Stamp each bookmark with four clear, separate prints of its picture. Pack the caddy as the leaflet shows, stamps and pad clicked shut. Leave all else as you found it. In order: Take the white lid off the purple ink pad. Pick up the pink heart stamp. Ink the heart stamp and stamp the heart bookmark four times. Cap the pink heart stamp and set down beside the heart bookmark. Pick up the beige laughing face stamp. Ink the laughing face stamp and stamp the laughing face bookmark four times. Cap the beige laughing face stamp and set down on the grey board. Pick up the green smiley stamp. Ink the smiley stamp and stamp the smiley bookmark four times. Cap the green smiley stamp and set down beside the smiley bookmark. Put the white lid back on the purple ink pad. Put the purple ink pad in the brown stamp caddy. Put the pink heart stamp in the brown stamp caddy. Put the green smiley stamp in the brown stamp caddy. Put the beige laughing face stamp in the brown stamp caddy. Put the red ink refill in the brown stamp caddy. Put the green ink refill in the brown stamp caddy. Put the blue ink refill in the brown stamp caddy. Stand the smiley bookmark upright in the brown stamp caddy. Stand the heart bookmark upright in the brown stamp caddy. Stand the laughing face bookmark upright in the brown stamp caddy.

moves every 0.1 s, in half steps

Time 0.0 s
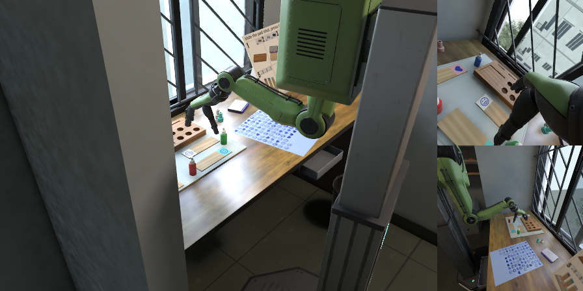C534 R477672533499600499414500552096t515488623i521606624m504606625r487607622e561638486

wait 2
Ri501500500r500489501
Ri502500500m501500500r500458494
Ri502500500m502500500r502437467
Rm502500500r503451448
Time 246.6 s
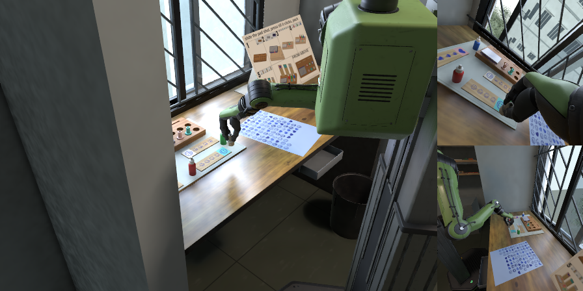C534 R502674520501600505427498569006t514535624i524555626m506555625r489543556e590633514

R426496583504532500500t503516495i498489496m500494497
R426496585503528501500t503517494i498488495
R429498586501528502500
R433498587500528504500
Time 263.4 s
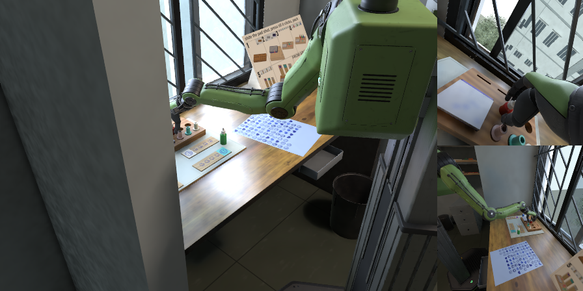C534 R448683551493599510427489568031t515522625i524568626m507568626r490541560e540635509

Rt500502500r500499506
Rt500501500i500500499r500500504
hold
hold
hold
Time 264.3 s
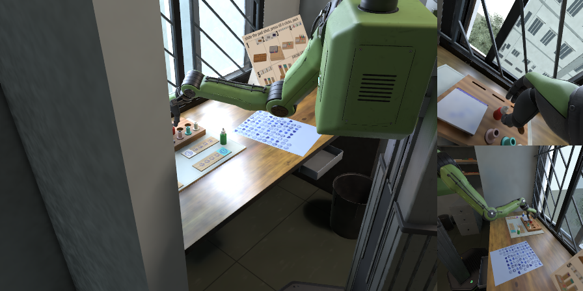C534 R448675551494599510430488570034t515522624i524571625m507572626r490540566e541634511

R532458494503506503500
R542482492504504505500
R553496492501506504500
R562498488499512503500
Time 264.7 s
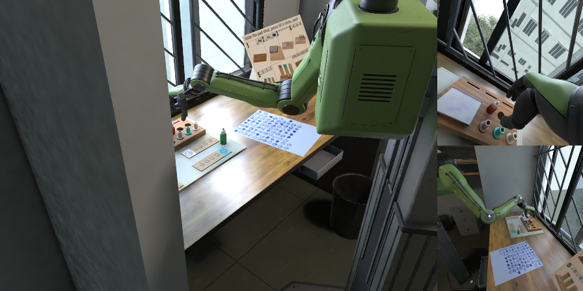C534 R457668549491599513434484573044t515518624i524576625m507577626r490540566e551635514

R577500487494522500500
R587500485490530497500
R587500485490536496500
R581502487490538496500
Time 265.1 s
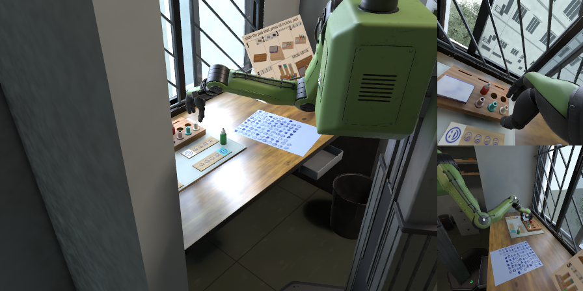C534 R474667547493599509449489585044t515518624i524576625m507577626r490540566e564634518

R573504488490538496500
R565508489491536495500
R563516490491536495500
R563522490491536495500
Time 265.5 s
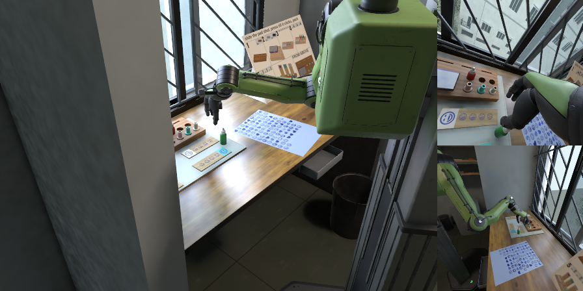C534 R488669544497600503473496596044t515518624i524576625m507577626r490540566e570633519

R551522493494530496500
R535516495496520495500
R516508498497510497500
R504504499499504498500
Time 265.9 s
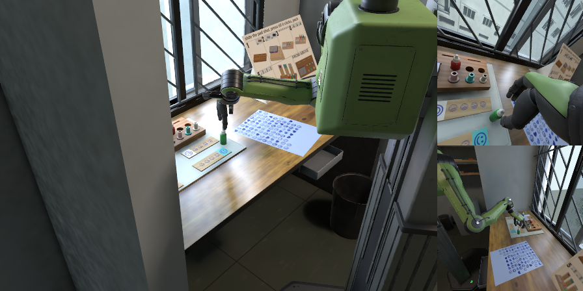C534 R496673543500600500488500599044t515518624i524576625m507577626r490540566e574633519

hold
hold
hold
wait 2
R499516498500490500500
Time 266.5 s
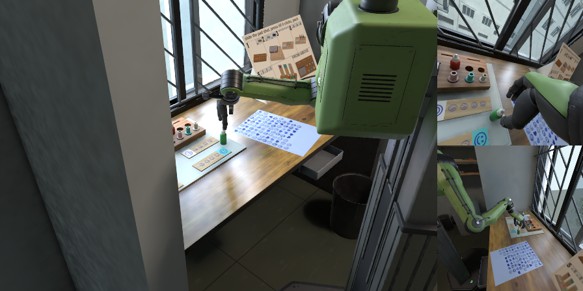C534 R496673543500600500488500599044t515518624i524576625m507577626r490540566e573633519

R499532498500480500500
R501546497500474500500
R501548497500472500500
R499544498501474502500
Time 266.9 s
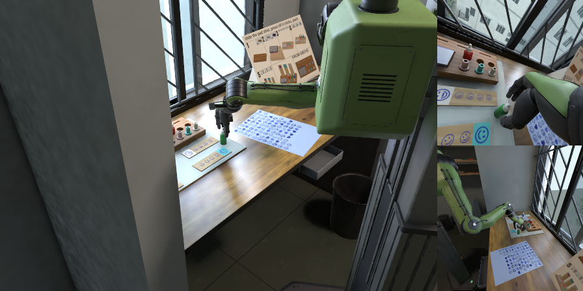C534 R496682543501600500470500595044t515518624i524576625m507577626r490540566e578634517

R499536498501480502500
R499520498
R499508498500496500500
R499500498
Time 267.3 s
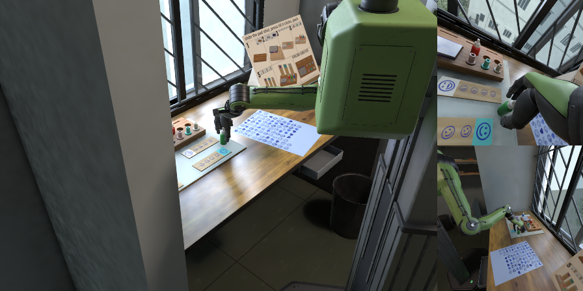C534 R496686542500600500463500593044t515518624i524576625m507577626r490540566e580634516

Rt500505500i500496500m500495500
Rt500506500m500494500
Ri500496500m500494500
Rt500504500i500496500m500494500
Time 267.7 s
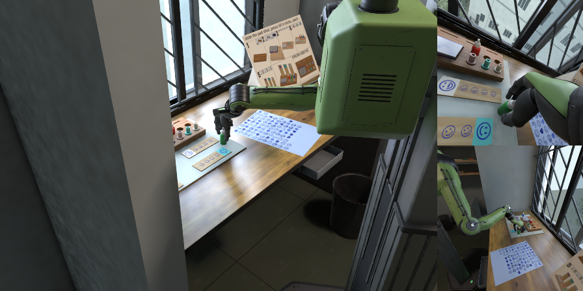C534 R496686542500600500463500593033t515523624i524572625m507570626r490540566e580634516

Rt500504500i500496500m500494500
Rt500504500i500496500m500494500
Rt500504500i500496501m500494500
Rt500504500i500496501m500494500
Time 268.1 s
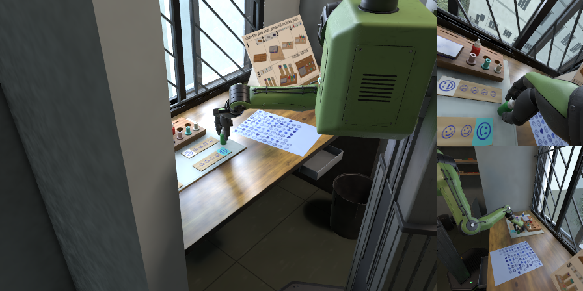C534 R496686542500600500463500593022t515528624i524567626m507563626r490540566e580634516

Rt500505500i500495500m500494500
Rt500499500i500493500m500499500
Rt500499500i500493500
Rt500505499i499498499m499496498
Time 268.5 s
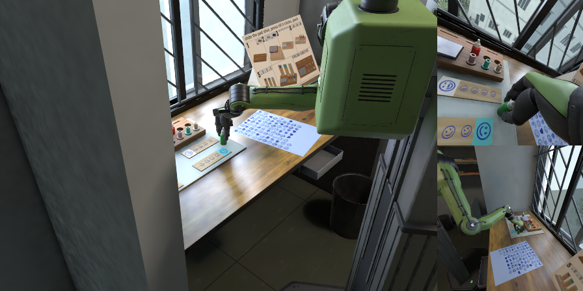C534 R496686542500600500463500593020t515526625i524561626m507561626r490540566e580634516

Rt501512497i499498498m499494497r500500499
Rt501513497m500494498r500500497
Rt501512497i499496499
Rt501512497i499495499m500494498r500500497
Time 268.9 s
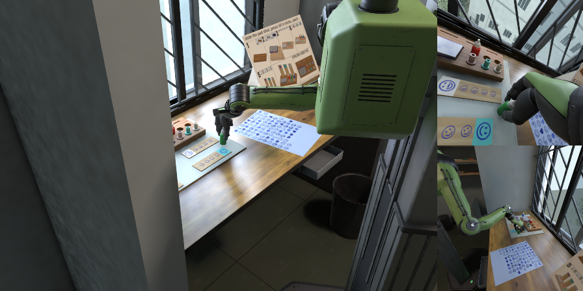C534 R496686542500600500463500593017t515529624i524562626m507560626r490540563e580634516

Rr500500497
hold
Rr500500497
R500496500500502500500
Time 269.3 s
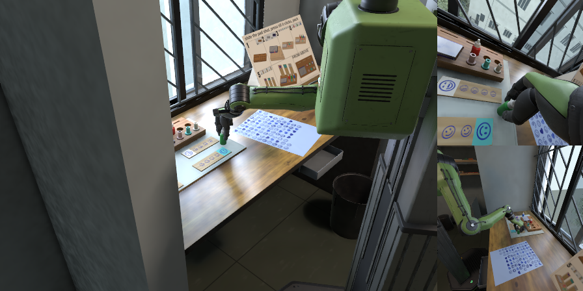C534 R496686542500600500463500593017t515529624i524562626m507560626r490540559e580634516

R500482500500510500500r500501497
R498464501500518500500
R496454500500520500500
R492454501502514499500r500501499
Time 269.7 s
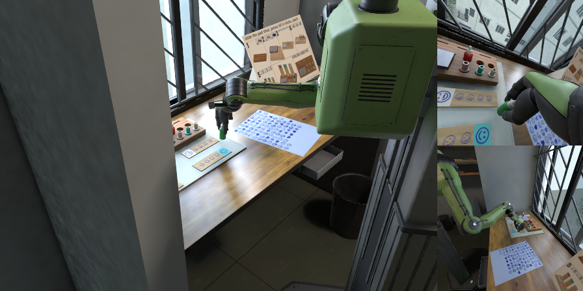C534 R495679542500600500474500597017t515529624i524562626m507560626r490541557e578633517

R488462503504498500500
R486468503509482501500
R481468506512472502500r500501499
R472466507512468504500
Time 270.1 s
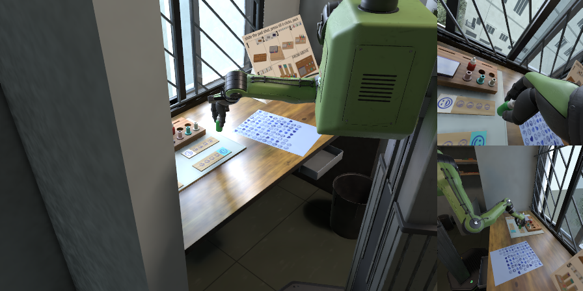C534 R492671544498600507462493592017t515529624i524562626m507560626r490543556e577632520

R464470508512472504500
R459476512510478503500
R442484521503490501500
R426492530497500499500
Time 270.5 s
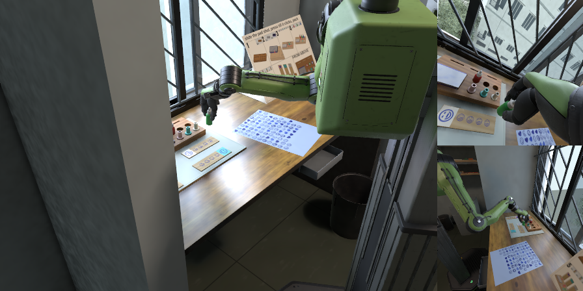C534 R482667547496599511451489586017t515529624i524562626m507560626r490543556e572631521

R409496536495504498500
R402500541493500498500t501513497i499494498m499493497
R404510540493498498500t501514496i499493498m499492497
R416522538492498497500t501516496
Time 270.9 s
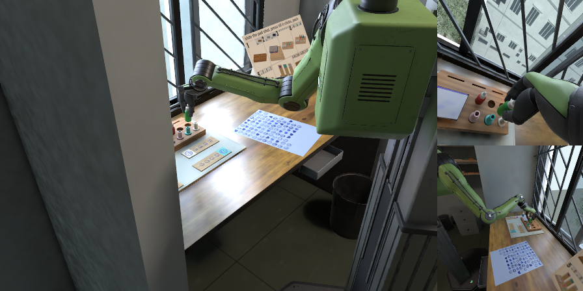C534 R462669555498600506451494587016t515529624i524562626m506559626r490543556e550633517

R440530528492498497500
R462534519495498498500
R485536510497496499500m500491496
R496532506500494500500
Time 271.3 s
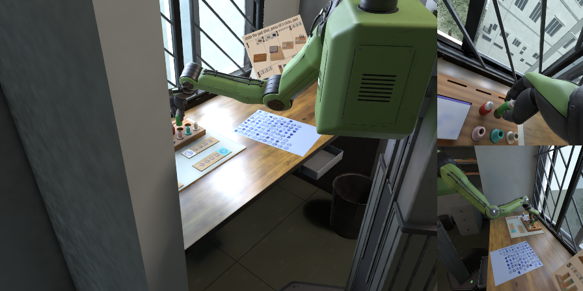C534 R455676558501600502449499586016t515530625i524562626m506560626r490543556e539631514

R500522500501496502500t501513496m500492497
R502508499t500511497i499495498m500493497
hold
hold
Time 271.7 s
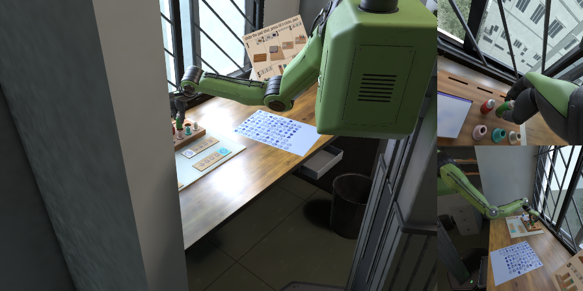C534 R455678558500600502448498585017t515529625i524562625m507560626r490543556e539631514

hold
R500500500
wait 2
R498500501493510492500
R497502503484520483500
